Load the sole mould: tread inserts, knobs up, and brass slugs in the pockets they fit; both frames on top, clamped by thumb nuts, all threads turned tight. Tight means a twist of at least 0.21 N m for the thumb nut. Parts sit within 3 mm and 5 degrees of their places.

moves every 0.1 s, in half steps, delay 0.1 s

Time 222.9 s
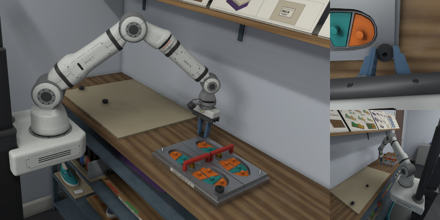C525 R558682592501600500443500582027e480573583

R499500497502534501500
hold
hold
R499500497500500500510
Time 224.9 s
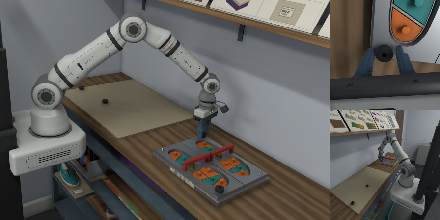C525 R557682592500600500446500416037e480573582

R500500500500374500500
R500498500500374500500
R500500500500372500500
R500500500500372500500
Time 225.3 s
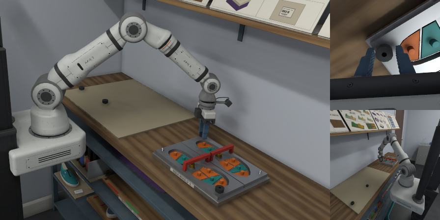C525 R558682592500600500531500405037e480573582

R500500500500374500500
R498500499500374500500
R500500500500374500500
R500500500500372500500
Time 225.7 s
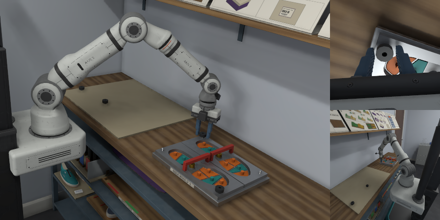C525 R558682592500600500593500464037e480573582

R500498500500372500500
R500500500501374498500
R500498500501374498500
R498500499500374500500
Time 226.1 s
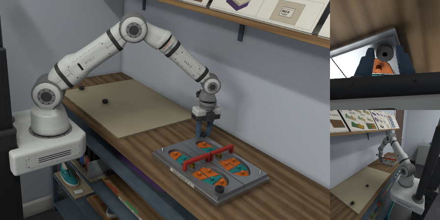C525 R558682592500600500587500549037e480573582

R500500500500374500500
R500500500500382500463
R500498500501422498500
hold
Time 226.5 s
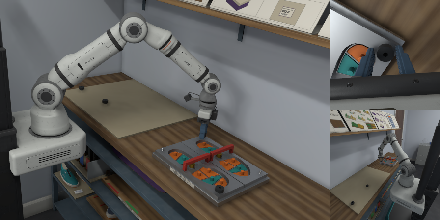C525 R558682592500600500522500598032e480573582

R498500499500494500500
R498500499500508500500
R498500499500550500500
R498500499500596500500
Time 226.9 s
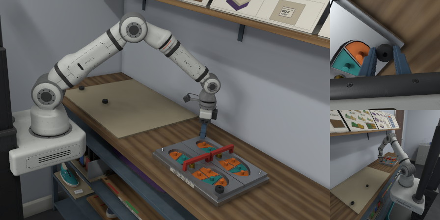C525 R558682592500600500520500598028e480573583

R498500499499620502500
R498500499499626502500
R498500499500626500500
R498498499500628500500
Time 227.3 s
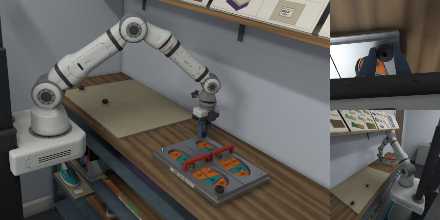C525 R558682592500600500591500542028e480573583

R498498499500628500500
R498498499500626500500
R498498499502626501500
R500498500502626501500
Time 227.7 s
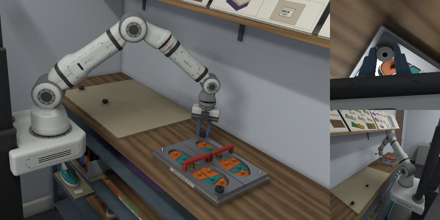C525 R558682592501600500594499467028e479573583

R501498498499628502500
R501498498499628502500
R501498498500628500500
R501498498500626500500
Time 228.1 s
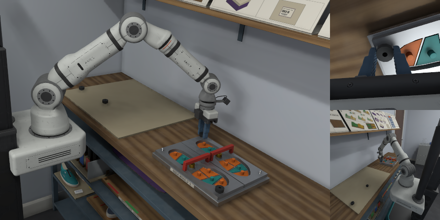C525 R557682592500600500533500406028e480573583

R501498498500626500500
R501498498500626500500
R501498498500628500500
R501498498500628500500
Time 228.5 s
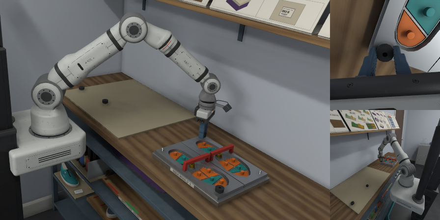C525 R557682592500600500449500414028e480573583

R499498497500628500500
R499498497500626500500
R499498497500626500500
R499498497500626500500
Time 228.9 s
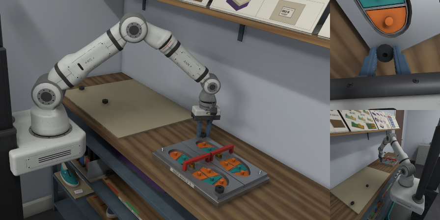C525 R558682592500600500401500486027e480573582

R499498497500628500500
R499498497499628502500
R499498497499628502500
R499498497499618502500
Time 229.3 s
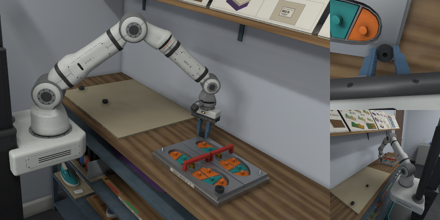C525 R558682592500600500427500568027e480573582

R499498497500578500500
hold
hold
hold
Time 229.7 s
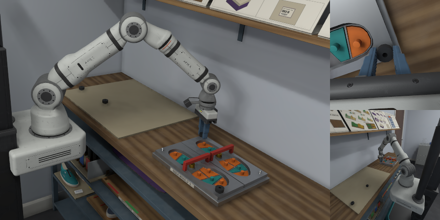C525 R558682592500600500464500593027e480573582

R499498497500500500510
hold
hold
R500498500
R499500502500472500500
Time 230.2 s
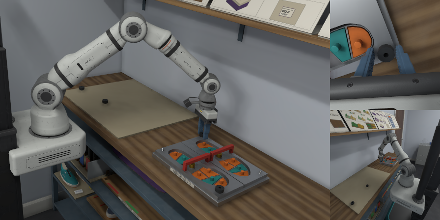C525 R557682592500600500464500593037e480573582

R500500500500426500500
R500500500500388500500
R500498500500376500500
R500500500500374500500
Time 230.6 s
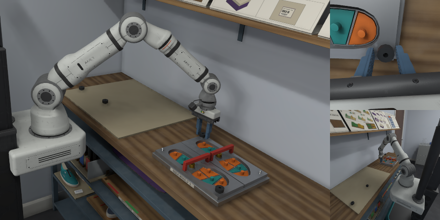C525 R558682592500600500421500561037e480573582

R500500500500374500500
R500500500500372500500
R500498500500372500500
R500498500500374500500
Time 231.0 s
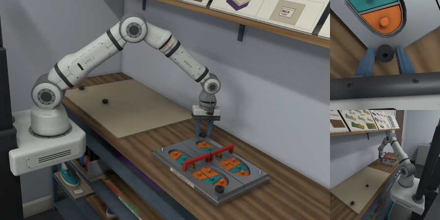C525 R558682592500600500403500478037e480573582

R500500500500374500500
R500500500500374500500
R498500499500372500500
R498500499500372500500
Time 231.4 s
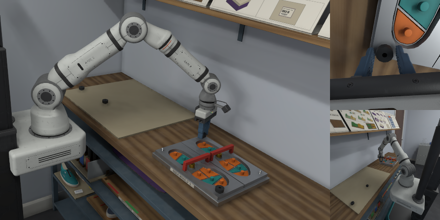C525 R558682592500600500466500406037e480573583

R500500500500374500500
R500500500500374500500
R500498500500374500500
R500498500500374500500
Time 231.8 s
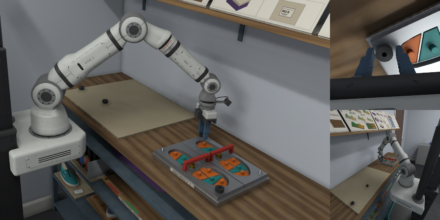C525 R558682592500600500541500409037e480573583

R500500500500374500500
R500500500500372500500
R500500500500372500500
R500498500500374500500
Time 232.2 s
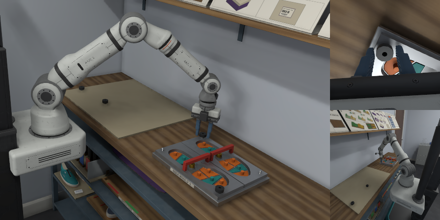C525 R558682592500600500597500475037e480573583

R500500500500374500500
R500500500500374500500
R498500499501372498500
R498500499501372498500
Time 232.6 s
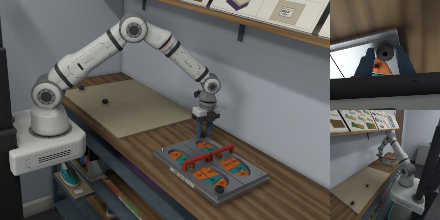C525 R558682592500600500581500558037e480573583

R500498500500374500500
R500500500500400500463
R500500500500446500500
hold
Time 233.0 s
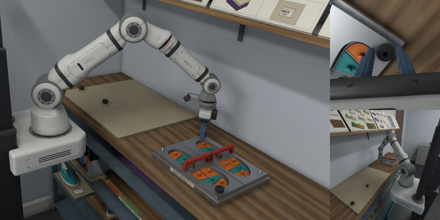C525 R558682592500600500517500598036e480573583

R500498500
hold
hold
R499498497500528500500
R499498497500574500500
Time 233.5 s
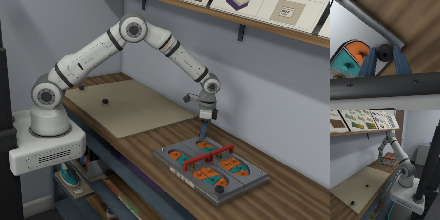C525 R558682592500600500515500599029e480573583

R499498497500612500500
R499498497500626500500
R499498497500630500500
R499498497500630500500
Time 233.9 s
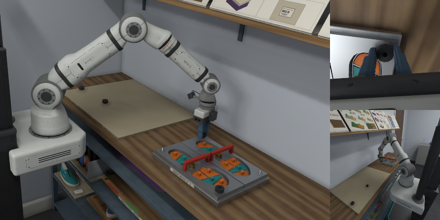C525 R558682592500600500571500570029e480573583

R499498497500630500500
R499498497500628500500
R499498497502628501500
R499498497502628501500
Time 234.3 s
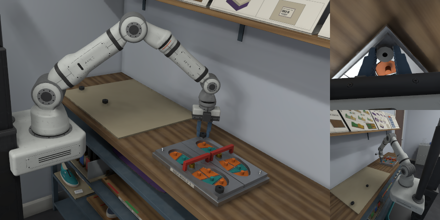C525 R558682592501600500599499489029e480573583

R499498497499630502500
R499498497499630502500
R499498497499630502500
R499498497500630500500
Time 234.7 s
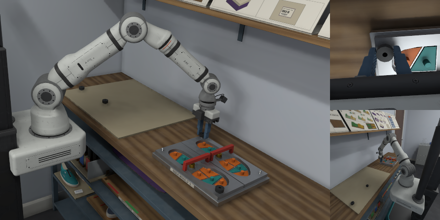C525 R558682592500600500554500416029e480573583

R499498497500628500500
R499498497500628500500
R499498497500628500500
R499496497500630500500
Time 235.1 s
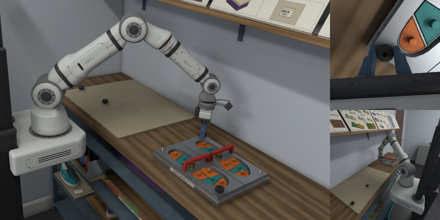C525 R558682592500600500470500405029e480573583

R499496497500630500500
R499496497500630500500
R499496497500628500500
R499496497500628500500
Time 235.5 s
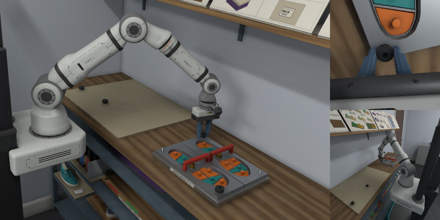C525 R558682592500600500407500464029e480573583

R499496497500630500500
R499496497500630500500
R499496497500630500500
R499496497500628500500
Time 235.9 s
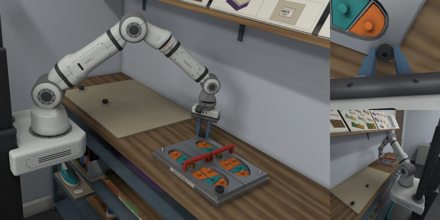C525 R558682592500600500413500549029e480573583

R499496497500602500500
R499496497500556500500
hold
hold
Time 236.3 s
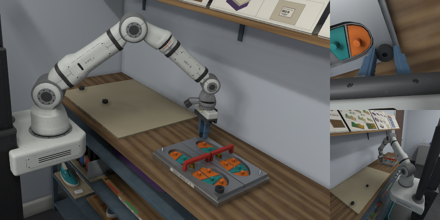C525 R558682592500600500462500593029e480573583

hold
R499496497502502501510
R499496497502502501508
hold
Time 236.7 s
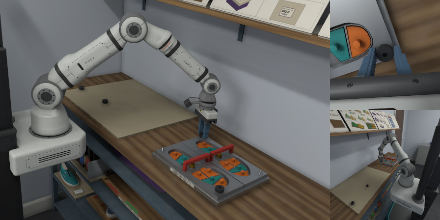C525 R558682592500600501464500593039e480573582

hold
R499500502500476500500
R500500500498432499500
R500500500498396499500
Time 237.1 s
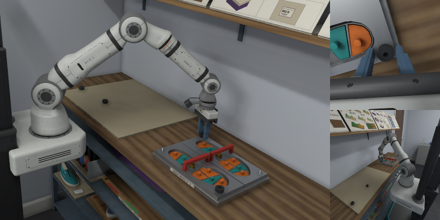C525 R557682592500600501454500589037e480573582

R500500500500384500500
R500500500500382500500
R500498500500382500500
R500498500500382500500
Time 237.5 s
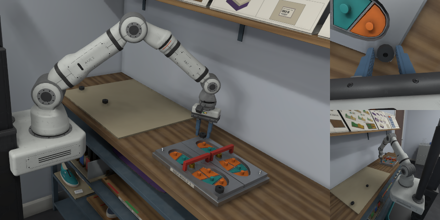C525 R558682592500600500404500528037e480573582

R500500500500384500500
R498500499500384500500
R498500499500382500500
R500498500500382500500
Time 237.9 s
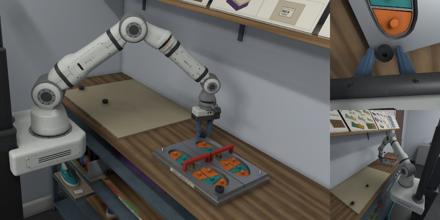C525 R557682592500600500414500449037e480573583

R500500500500382500500
R500500500500382500500
R500500500500382500500
R500500500500384500500
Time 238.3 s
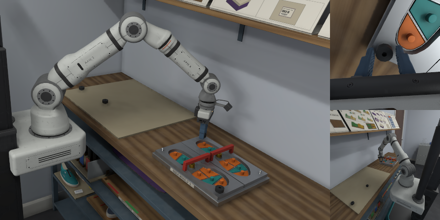C525 R558682592500600500479500402037e480573583

R500500500500384500500
R500500500500382500500
R500498500500382500500
R500498500500382500500
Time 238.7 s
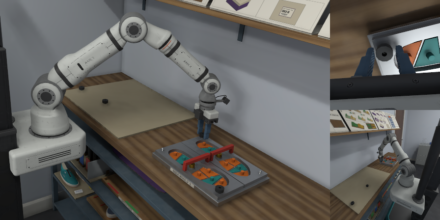C525 R558682592500600500557500418037e480573582

R500498500500382500500
R498500499500382500500
R498500499500384500500
R500500500500408500500
